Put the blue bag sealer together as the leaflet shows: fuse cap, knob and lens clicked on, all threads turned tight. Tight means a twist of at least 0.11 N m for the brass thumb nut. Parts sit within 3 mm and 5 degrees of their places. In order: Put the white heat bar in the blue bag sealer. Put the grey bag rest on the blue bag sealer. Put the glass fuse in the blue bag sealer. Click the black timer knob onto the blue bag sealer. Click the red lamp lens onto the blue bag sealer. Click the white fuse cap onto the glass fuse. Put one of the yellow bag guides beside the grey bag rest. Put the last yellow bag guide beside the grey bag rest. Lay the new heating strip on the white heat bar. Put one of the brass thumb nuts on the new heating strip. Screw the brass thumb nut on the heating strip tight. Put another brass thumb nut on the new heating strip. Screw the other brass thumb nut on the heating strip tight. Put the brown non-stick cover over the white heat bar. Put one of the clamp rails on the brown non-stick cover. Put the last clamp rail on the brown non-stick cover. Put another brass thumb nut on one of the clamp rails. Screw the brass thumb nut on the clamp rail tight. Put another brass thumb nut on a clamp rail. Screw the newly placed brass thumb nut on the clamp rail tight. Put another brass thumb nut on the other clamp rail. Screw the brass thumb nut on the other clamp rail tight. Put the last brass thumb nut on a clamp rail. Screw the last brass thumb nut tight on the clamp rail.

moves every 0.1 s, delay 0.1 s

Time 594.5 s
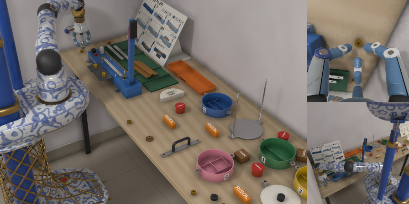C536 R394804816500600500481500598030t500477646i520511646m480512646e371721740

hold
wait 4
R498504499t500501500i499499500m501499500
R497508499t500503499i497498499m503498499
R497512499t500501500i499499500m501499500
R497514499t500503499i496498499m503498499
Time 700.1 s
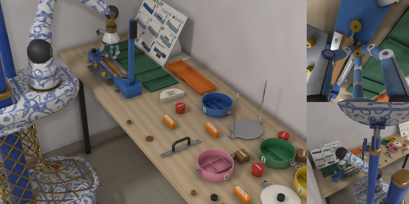C536 R440798770492600495597509524014t500485647i513506646m487508646e376695755

R500500499495552497500
R500500499495552497500e490515510
R499499499496553498500
R499499499496553498500e491516509
R499500499496553497500
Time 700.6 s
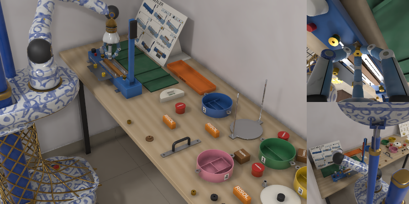C536 R440798770492600495571503430014t500485647i513507645m486508646e371703760

R499500499496553497500
R499499499496552498500e493514507
R499500499495552498500
R499500499495553498500e494516507
R499499499496549498500
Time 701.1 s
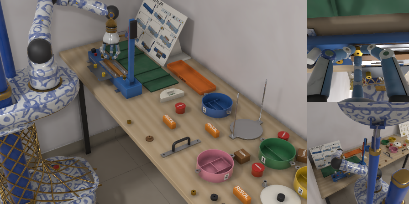C536 R440798770492600495477493403014t500486646i513507646m486508646e368712764

R499500500498530499500
hold
hold
hold
Rt500504498i494499498m505495497
R498499500500497500500t500499500i499500500m501500500
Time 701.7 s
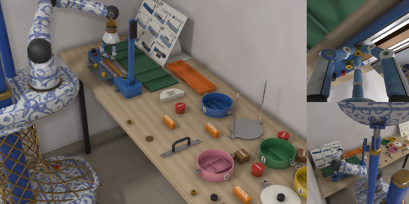C536 R440798770492600495443492418014t500486646i513507646m486508646e367713764

R498499500501488501500i501500500m499500500e499498499
R499500500501476501500t500499500i501501500m498501500
R500500499502462502500t500499500i501501499m498501500
R500500499503452502500t500498500i501501499m497502500e505488495
R500500500504449502500i502501499m499501500
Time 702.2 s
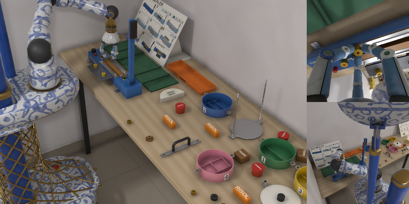C536 R440798770492600495485494401019t500483647i515509646m484509646e368709763

R499499500504448503500i501500500e506486494
R500499499504447503500
R500500500504448502500t500499500
R500500500504448502500i500500501m499500500e507486492
R500499500504448502500
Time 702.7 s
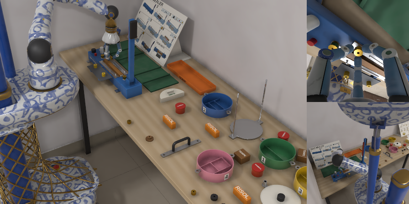C536 R439798770493600495576503435022t500481647i517509646m484510646e372701759

R500499500504448502500i500501500e509486491
R501499499504448503500i500501500
R501500500504448503500
R500500500504448502500e510488490
R500499500504448502500
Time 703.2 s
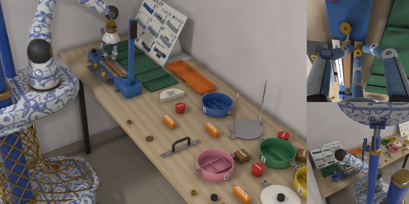C536 R440798770492600496595509530023t500481647i517510646m483510646e378693753

R500499500504448502500
R500500500504448502500e511489490
R500500500503448503500
R500500500503447503500
R501499500504448502500t500499500e512491489
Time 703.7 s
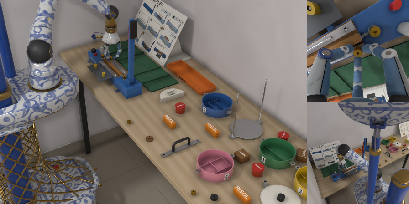C536 R439798770492600496524506597023t500481647i517510646m483510646e385687747

R500499500504448502500
R499500500504448503500e512493489
R500500500504448503500
R501499500504452502500
R500499500503470501500
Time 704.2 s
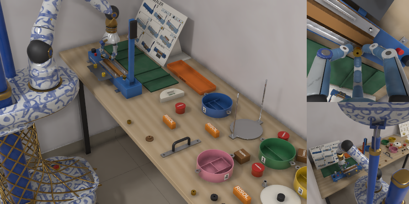C536 R440798770492600496431497572023t500480647i517510646m483510646e392683740

hold
hold
hold
Rt500506500i496498500m504498500
R500500500499503500500e497502504
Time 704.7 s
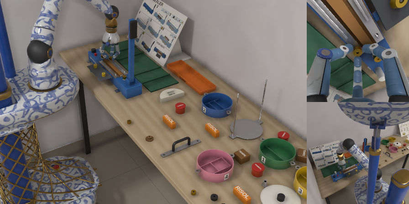C536 R440798770492600496420496559022t500481647i516510646m483509646e392682740

R500500500499512500500t500506500i496497500m504498500e495503506
R500500500498523499500t500500499i500499500m504498500
R500500500497537499500m502499500
R500500500496548498500t500506498i494498498m504497498
R500500499496551498500t500510496i491495495m507494495e486508512
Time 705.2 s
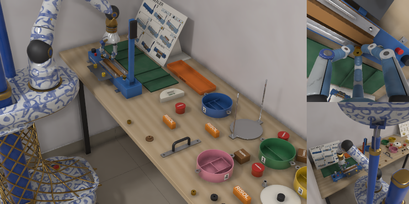C536 R440798770492600496463501593016t500483647i514508647m487509647e389684743

R499500499496552498500t500512496i488494494m510492494
R499500500496553498500i489493494m510492494
R499500500496552498500i490493495
R499500500496552498500e486512512
R499500500496553498500t500510495i491493495
